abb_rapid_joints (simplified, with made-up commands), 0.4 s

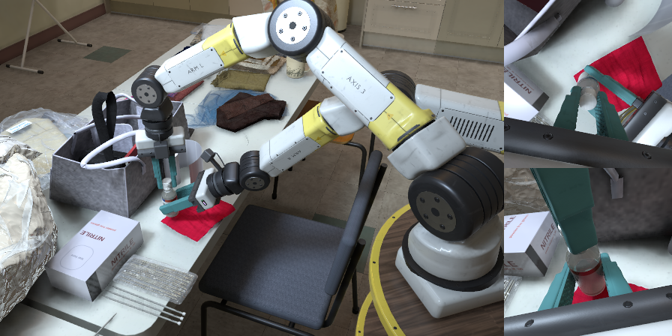R joints -54 84 -1 58 153 17 16, 557 599 56, 37 79 -49, 91 -42 0, 36. L joints 18 54 -45 72 34 60 111, 555 594 128, 0 0 -100, -9 -100 0, 23. Camera -373 639 829, 78 -22 -59, -28 -96 -1
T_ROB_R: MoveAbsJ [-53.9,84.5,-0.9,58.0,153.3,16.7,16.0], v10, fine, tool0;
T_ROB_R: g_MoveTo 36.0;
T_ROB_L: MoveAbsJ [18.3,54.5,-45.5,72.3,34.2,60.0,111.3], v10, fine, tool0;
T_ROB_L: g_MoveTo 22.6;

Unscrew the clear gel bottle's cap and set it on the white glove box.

T_ROB_R: MoveAbsJ [-53.7,84.5,-0.6,58.1,153.2,17.0,16.1], v10, fine, tool0;
T_ROB_R: g_MoveTo 0.4;
T_ROB_L: MoveAbsJ [18.2,54.5,-45.8,72.2,34.4,60.4,156.0], v10, fine, tool0;
T_ROB_L: g_MoveTo 0.0;
